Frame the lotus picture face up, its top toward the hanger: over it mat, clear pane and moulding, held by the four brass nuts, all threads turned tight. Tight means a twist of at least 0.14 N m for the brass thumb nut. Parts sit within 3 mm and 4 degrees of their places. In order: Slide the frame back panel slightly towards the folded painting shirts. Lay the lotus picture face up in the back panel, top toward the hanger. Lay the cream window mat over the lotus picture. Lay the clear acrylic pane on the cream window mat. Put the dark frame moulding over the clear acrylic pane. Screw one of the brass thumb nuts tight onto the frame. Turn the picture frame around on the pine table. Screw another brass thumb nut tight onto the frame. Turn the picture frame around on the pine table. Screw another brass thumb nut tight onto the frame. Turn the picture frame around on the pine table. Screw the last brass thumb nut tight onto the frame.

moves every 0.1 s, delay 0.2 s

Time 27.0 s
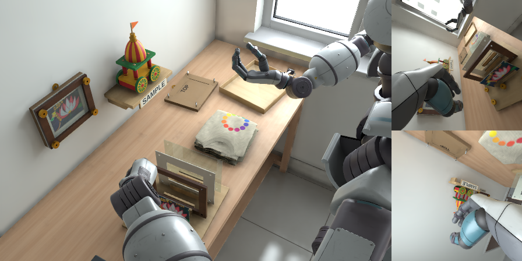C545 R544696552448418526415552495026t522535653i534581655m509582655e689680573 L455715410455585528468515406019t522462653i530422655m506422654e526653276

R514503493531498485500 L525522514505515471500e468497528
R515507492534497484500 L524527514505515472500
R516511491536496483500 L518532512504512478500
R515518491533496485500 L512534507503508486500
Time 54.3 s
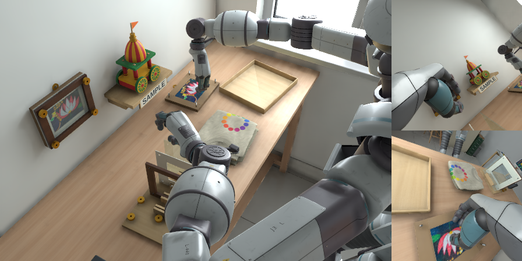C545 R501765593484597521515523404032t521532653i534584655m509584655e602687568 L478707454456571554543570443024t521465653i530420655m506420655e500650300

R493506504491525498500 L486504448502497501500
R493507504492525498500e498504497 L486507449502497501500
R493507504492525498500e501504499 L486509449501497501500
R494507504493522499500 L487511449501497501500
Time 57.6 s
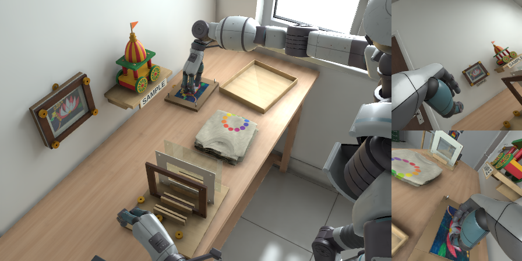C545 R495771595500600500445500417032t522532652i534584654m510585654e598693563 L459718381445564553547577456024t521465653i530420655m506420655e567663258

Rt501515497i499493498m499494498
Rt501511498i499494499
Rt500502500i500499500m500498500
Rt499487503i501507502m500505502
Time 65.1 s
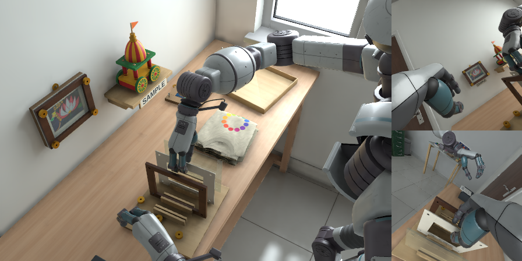C545 R489735450500600500454500411020t521538653i533579655m509577655e579693551 L459718381445564553547576456024t521465653i530420655m506420655e567663258

Rt500504500i500495500m500494500
Rt500504500i500495500m500494500
Rt500504500i500495500m500494499
Rt500504500i500495500
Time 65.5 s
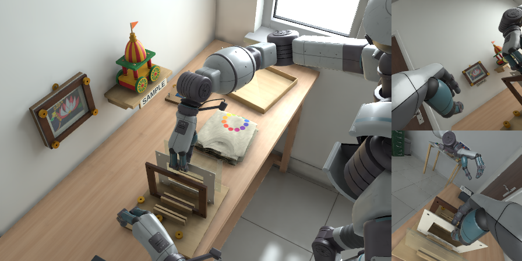C545 R489735450500600500454500411008t521543653i533573655m509570655e579693551 L459718381445564553547577456024t521465653i530420655m506420655e567663258

Rt500504500i500494500
Rt501506498i500497498m500497498
Rt502518493i498492496m499491495
Rt504530486i497487493m499485491
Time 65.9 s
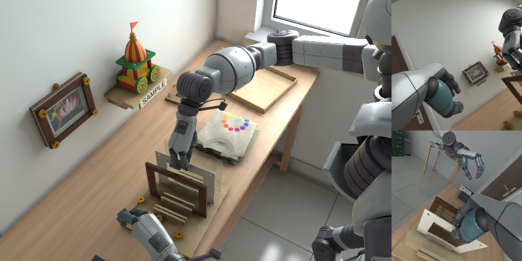C545 R489735450500600500454500411000t521546654i534567655m509567655e579693551 L459718381445564553547577456024t521465653i530420655m506420655e567663258

Rt504533485i497485494m498483491
hold
hold
R500499500
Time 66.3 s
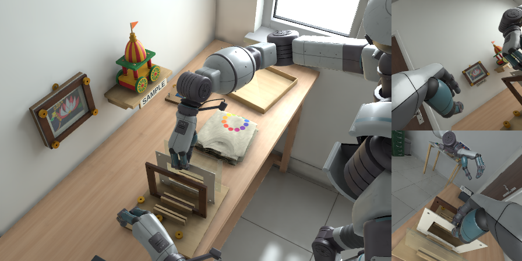C545 R489735450500600500454500411000t523548652i534565654m512565654e579693551 L459718381445564553547577456024t521465653i530420655m506420655e567663258

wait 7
R500499500
R500495500e499494502
R500489500
R500478500
R500469500
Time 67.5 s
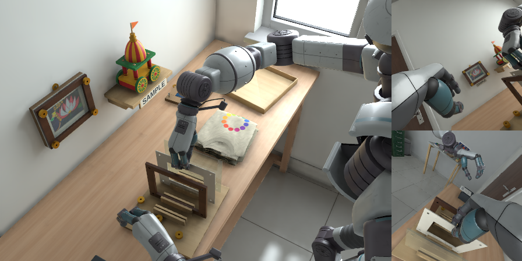C545 R489734450500600500454500411000t522548652i535565654m512565654e579692551 L459718381445564553547576456024t521465653i530420655m506420655e567663258

R500459500
R500454500t505532485i496487494m495483490e492475503
R500449500e491471503
R500447500e490470502
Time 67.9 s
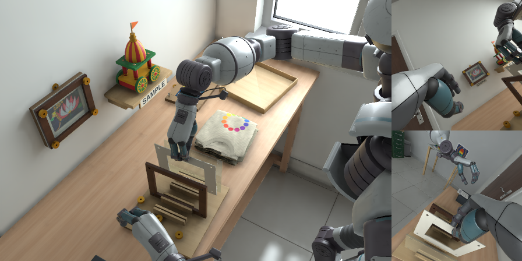C545 R489722450500600500454500411000t522548652i534565654m512565654e577686552 L459718381445564553547577456024t521465653i530420655m506420655e567663258

R501447501e491471501
R503447502501499500500e492470501
R508449506502498500500e496470503
R515456512504496501500e502472507
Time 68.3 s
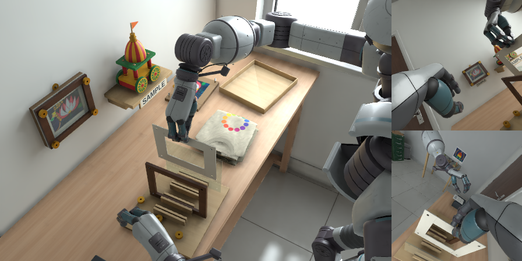C545 R489700450500600500454500411000t521549652i534566654m510565654e573674553 L459718381445564553547576456024t521465653i530420655m506420655e567663258

R524468520506494502500e512477513
R532483526508493502500e520483518
R537497531510492502500e527490521
R540508532511491502500e531495522
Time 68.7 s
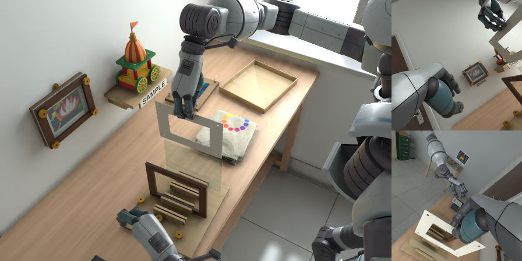C545 R495681455497600505459504409000t521549652i534566654m510565654e574662556 L459718381445564553547577456024t521465653i530420655m506420655e567663258

R540514533511491502500e534498522
R540517533511491502500e537501522
R540517533511491503500t507532485m497482490e539501521
R539518534511491503500e540501519
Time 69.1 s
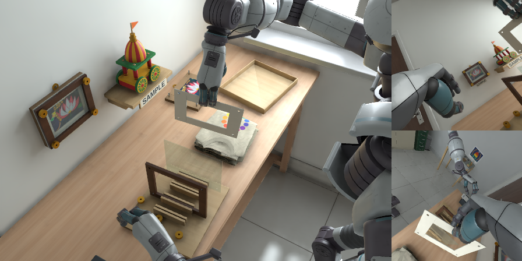C545 R511682469491598519470516406000t521549652i534566654m510565654e587660566 L459718381445564553547577456024t521465653i530420655m506420655e567663258

R538520535511491502500e542502518
R536519536512490502500m500484491
R534520538512490503500
R532521539512490503500
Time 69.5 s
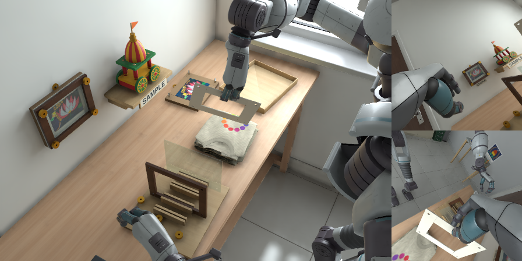C545 R526690484482593533481529406000t522548652i534566654m506564654e604660574 L459718381445564553547577456024t521465653i530420655m506420655e567663258

R530522540513490503500
R527522541513489503500
R524523543513489503500e552500508
R521524544514489503500e550499505
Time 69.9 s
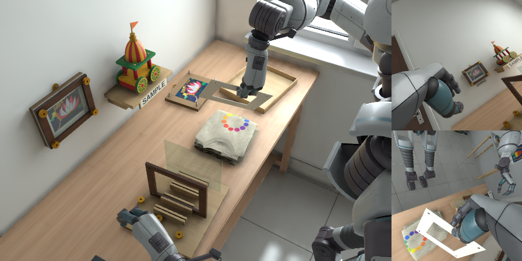C545 R539698501471585545493545411000t522549652i534566654m508565654e625662581 L459718381445564553547577456024t521465653i530420655m506420655e567663258

R517523544514489504500
R513524545514488504500
R508526546514488504500
R503526547514488504500
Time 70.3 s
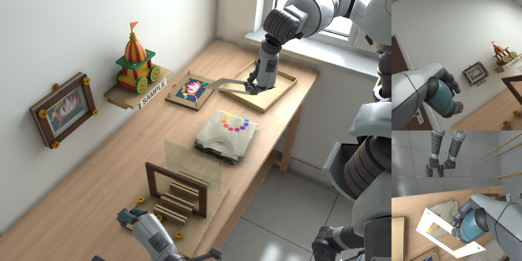C545 R548707520458573555504561421000t522549652i534566654m508565654e647663583 L459718381445564553547577456024t521465653i530420655m506420655e567663258

R498526547515489504500
R493527546515489505500
R487526544514488505500
R483526544513488504500e514502497
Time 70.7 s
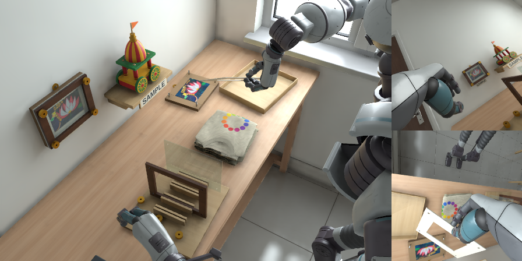C545 R549718541444558560512577437000t522549652i534566654m508565654e665665582 L459718381445564553547577456024t521465653i530420655m506420655e567663258

R479526543513489504500t505532485
R475525542513489505500
R472526540513489505500
R470524539513490505500
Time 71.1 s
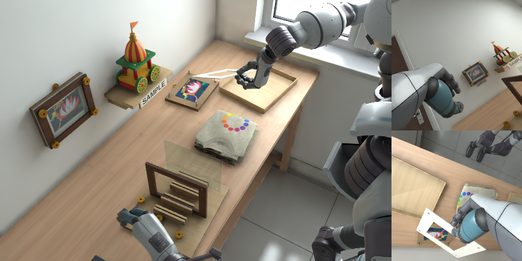C545 R541728559431542559516588456000t522549652i534566654m508565654e671666581 L459718381445564553547577456024t521465653i530420655m506420655e567663258

R469524538512490504500
R469523539512490504500
R470523537511490504500e485509501
R472521533510491504500
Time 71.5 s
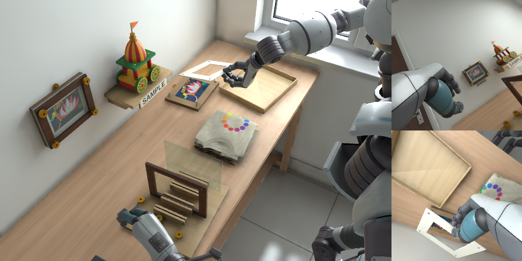C545 R529738576420527554516596475000t522549652i534566654m508565654e669671581 L459718381445564553547576456024t521465653i530420655m506420655e567663258

R478515525508494503500
R485510517505496502500
R492504507
R497501502
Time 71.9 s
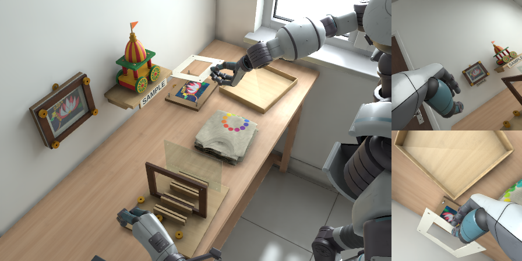C545 R518746590413516547514599491000t522549652i534566654m508565654e663675581 L459718381445564553547576456024t521465653i530420655m506420655e567663258

hold
hold
hold
R497505497500500498500
R494512494500500496500t504532485
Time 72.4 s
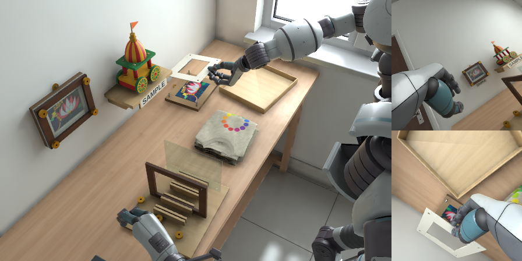C545 R516747591412515545513599493000t522549652i534566654m508565654e662676581 L459718381445564553547577456024t521465653i530420655m506420655e567663258

R490520491499500493500
R488526490499501490500
R489526491499501491500
R492522494499501494500
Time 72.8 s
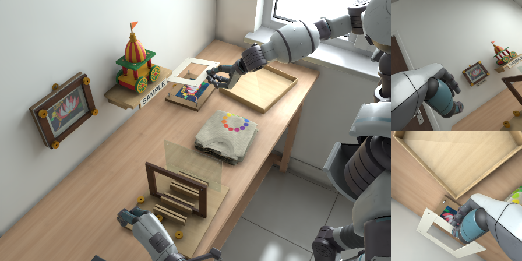C545 R513753589413522545520598492000t522549652i534566654m508565654e654679581 L459718381445564553547576456024t521465653i530420655m506420655e567663258

R497514497
R500508499
R502504499
R503502498
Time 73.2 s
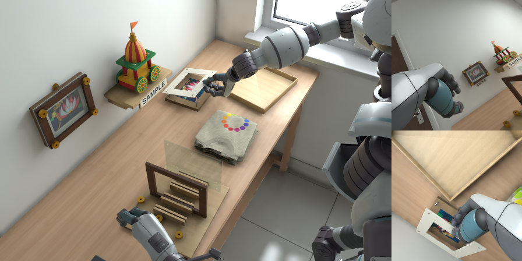C545 R510761587416528546527596491000t522549652i534566654m508565654e649681580 L459718381445564553547576456024t521465653i530420655m506420655e567663258

R503501498
R503500498
R503500498
R504500498
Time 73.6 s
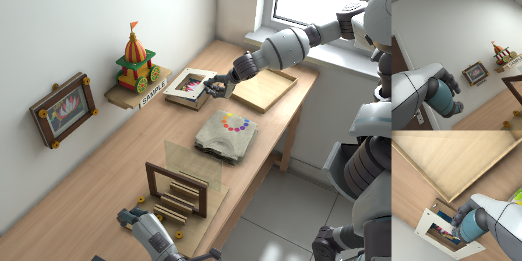C545 R511762586416528546527596491000t522549652i534566654m508565654e649682580 L459718381445564553547576456024t521465653i530420655m506420655e567663258

R504500498
R503500499
R503500499
R503500499
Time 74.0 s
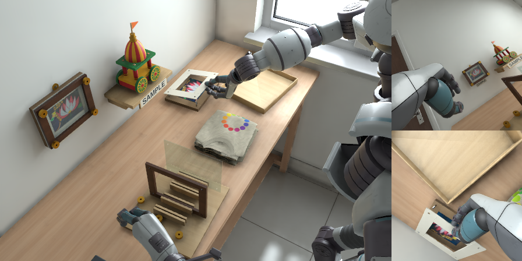C545 R513762585416528546527596491000t522549652i534566654m508565654e650681580 L459718381445564553547577456024t521465653i530420655m506420655e567663258

R502502500500499499500
R500505502500498499500
R498508503
R497509503
